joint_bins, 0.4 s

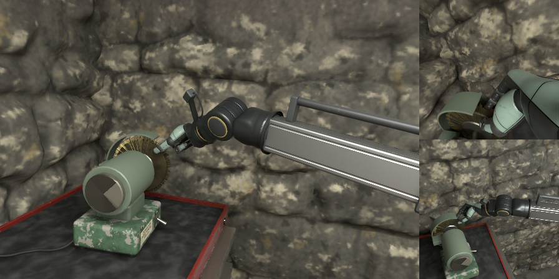R joints -69 97 161 226 -24 -38 94, 422 914 1146, -8 81 -58, 100 9 0, 8, tips 15 29 124, 15 61 126, 7 44 64, -10 42 56. Torso joints 651. Camera -298 611 1344, 95 23 -21, 25 -96 7

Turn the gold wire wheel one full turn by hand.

130 119 120 119 123 150 143 0 128 128 128 128 128 128 128 128 128 128 128 128 128
